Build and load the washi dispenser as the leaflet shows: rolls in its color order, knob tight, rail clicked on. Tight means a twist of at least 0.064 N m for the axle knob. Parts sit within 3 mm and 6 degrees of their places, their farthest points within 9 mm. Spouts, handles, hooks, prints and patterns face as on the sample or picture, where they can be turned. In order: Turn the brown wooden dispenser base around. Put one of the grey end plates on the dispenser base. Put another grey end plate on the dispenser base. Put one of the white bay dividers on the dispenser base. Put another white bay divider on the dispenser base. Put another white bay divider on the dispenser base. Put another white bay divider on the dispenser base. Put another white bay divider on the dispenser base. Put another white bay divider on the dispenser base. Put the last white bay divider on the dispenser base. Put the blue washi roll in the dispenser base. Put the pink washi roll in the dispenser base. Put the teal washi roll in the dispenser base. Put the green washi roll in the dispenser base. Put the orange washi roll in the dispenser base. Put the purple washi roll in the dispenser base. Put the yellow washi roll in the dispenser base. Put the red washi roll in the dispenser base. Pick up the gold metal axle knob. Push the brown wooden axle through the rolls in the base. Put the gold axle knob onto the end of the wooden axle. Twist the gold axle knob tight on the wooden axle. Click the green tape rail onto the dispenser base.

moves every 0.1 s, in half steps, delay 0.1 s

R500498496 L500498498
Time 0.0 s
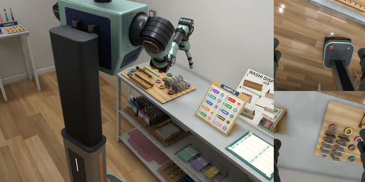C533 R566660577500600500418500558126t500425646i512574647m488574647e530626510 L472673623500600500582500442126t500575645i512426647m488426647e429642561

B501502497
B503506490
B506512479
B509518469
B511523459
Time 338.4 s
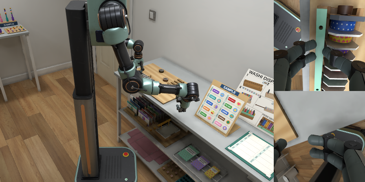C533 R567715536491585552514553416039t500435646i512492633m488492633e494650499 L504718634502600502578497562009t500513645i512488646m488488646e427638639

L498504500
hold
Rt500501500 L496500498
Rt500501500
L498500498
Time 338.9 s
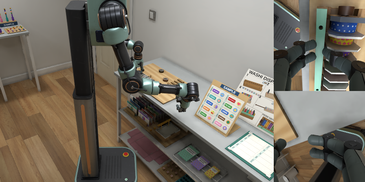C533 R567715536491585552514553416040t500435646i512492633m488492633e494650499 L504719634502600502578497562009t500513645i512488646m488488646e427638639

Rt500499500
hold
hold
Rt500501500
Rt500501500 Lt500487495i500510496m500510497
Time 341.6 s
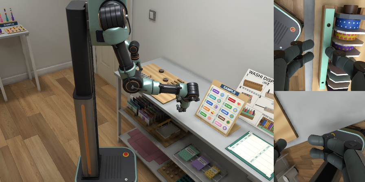C533 R567715536491585552514553416040t500435645i512492633m488492633e494650499 L501717630512599509577485562018t500518646i512483647m488483647e419636632

Rt500501500 L526498465
hold
Rt500500499 L502500500
Rt500499500
hold
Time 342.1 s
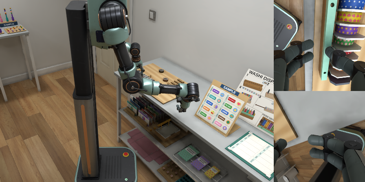C533 R567715536491585552514553416039t500435645i512492633m488492633e494650499 L505716625514598511577483561019t500518646i512483647m488483647e420639618

hold
Rt500501500
Rt500501500
L498500500
Rt500499500
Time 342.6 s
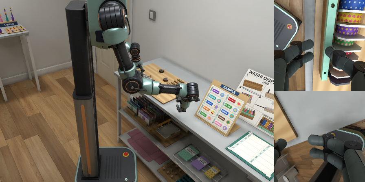C533 R567715536491585552514553416039t500435646i512492633m488492633e494650499 L505716625514598511577483561019t500518646i512483647m488483647e420639618

hold
hold
Rt500501500 L498506500
Rt500501500 L498514502
L500518502
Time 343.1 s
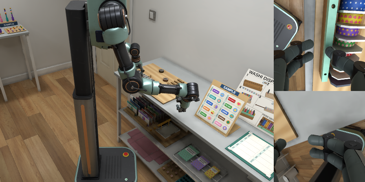C533 R567715536491585552514553416040t500435646i512492633m488492633e494650499 L505718625514598511577483561019t500518646i512483647m488483647e420639618

Rt500499500 L500518500
L498520498
L496526496
Rt500501500 L494534498t500502501
Rt500500499 L496538498
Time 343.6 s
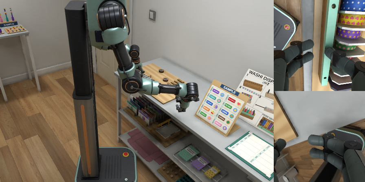C533 R566715536491585552514553417041t500434646i512492633m488492633e494650499 L505720626516598513577480561017t500517644i512483647m488483647e421639617

L494538496t500502503
Rt500499500 L504502502500500500500t500505504i500498500m500498500
Lt500506505
Rt500501500
hold
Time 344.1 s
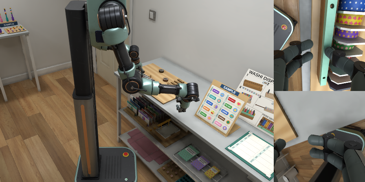C533 R567715536491585552514553416041t500434645i512492633m488492633e494650499 L506720626518597514576477561019t500517645i512481647m488481647e420639616

Lt500507502
Rt500501500 L502504502
Rt500499500 L502504502t500507502
L502502502
Rt500500501 L500500500t500508502
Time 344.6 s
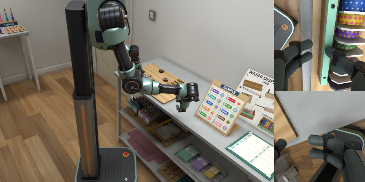C533 R567715536491585552514553417040t500435645i512492633m488492633e494650499 L506720626517598514576478561020t500519646i512481647m488481647e420639617

Rt500501500 L500498500
L500498500t500507501
L500494500496500504500
Rt500499500 L498488498494502506500
L498484498496502506500t500502500
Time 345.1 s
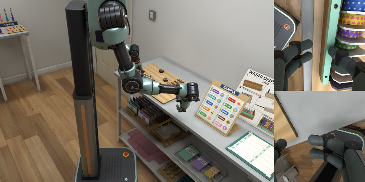C533 R567715536491585552514553416039t500435645i512492633m488492633e494650499 L505719625515598512577481561026t500524647i512481647m488481647e420639617

Rt500500501 L498482498
Rt500501500 Lt500499499
L498494500t500496499
Rt500500499 L498498500
Rt500499500 Lt500496500
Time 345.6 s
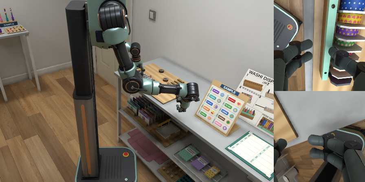C533 R567715536491585552514553416039t500436646i512492633m488492633e494650499 L505716625513599511578483561025t500523646i512481647m488481647e421639619

Lt500498500
hold
Rt500503500i500536513m500536513 L496490498t500506500i500493500m500493500
Rt500507500i500546514m500546514 L492472494t500515500i500485500m500485500
Rt500506500 L487450491t500517500i500482500m500482500
Rt500506500m500523503 L481428485
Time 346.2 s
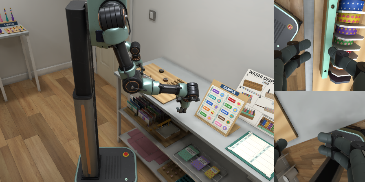C533 R567715536491585552514553416061t500437646i512515644m488515644e494650499 L505714625513599511578483561034t500526646i512475647m488476647e419639619

Rt500505500i500509500 L477420483
Rt500506500 L479432485
Rt500510500 L487456491
Rt500514500 L494480496
Rt500510500
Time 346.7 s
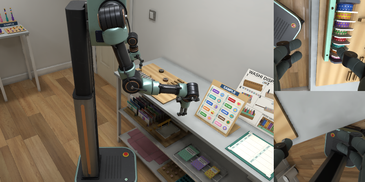C533 R567715536491585552514553416074t500447646i512538647m488538647e494650499 L500697621513599511578483561059t500538646i512462647m488462647e413634616

Rt500504500i500497500m500497500
Rt500501500i500500499m500501500
Rt500504500i500501500m500501500
Ri500501500
R496500500t500501499m500499500
Rt500506499i500494499m500494499
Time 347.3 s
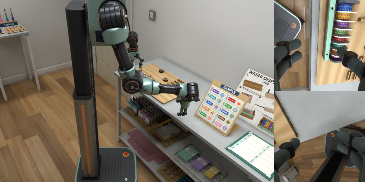C533 R567715536491585552514553416062t500459646i512538647m488538647e494650499 L500696621513599511578483561059t500538646i512462647m488462647e413634616

Rt500502500i500501500m500501500
Ri500501500m500501500
hold
hold
Rm500501500
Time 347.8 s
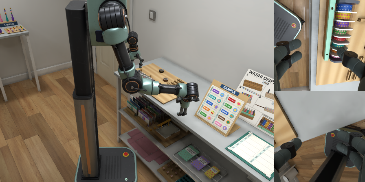C533 R567715536491585552514553416059t500461646i512538646m488537646e494650499 L500696622513599511578483561059t500538646i512462647m488462647e413634616

hold
hold
hold
